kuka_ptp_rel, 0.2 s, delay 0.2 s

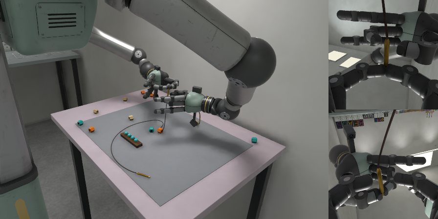R joints 51 38 -89 71 -37 68 -71, 435 -44 142, -33 94 -1, -94 -33 1, 26, tips 0 -23 129, 23 102 129, 0 21 131, -23 103 129. L joints 49 34 -83 79 -32 56 -62, 435 -45 174, -32 -95 -1, 95 -32 0, 0, tips 0 11 129, 23 -92 138, 0 -4 130, -23 -89 140. Torso joints 890. Base. Camera -137 -668 487, 60 67 -43, 75 -66 2

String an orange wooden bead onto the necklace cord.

R: PTP_REL {A1 -0.09, A2 0.15, A3 0.17, A4 0.36, A5 0.02, A6 -0.22, A7 0.09}
R: GRIP(13.0)
R: SET_thumb({thumb_x 0.0, thumb_y 1.0, thumb_z 0.0})
R: SET_middle({middle_x 0.0, middle_y -2.7, middle_z 0.0})
L: PTP_REL {A1 -0.15, A2 -0.23, A3 0.04, A4 -0.55, A5 0.13, A6 0.84, A7 -0.03}
L: SET_thumb({thumb_x 0.0, thumb_y -1.2, thumb_z 0.1})
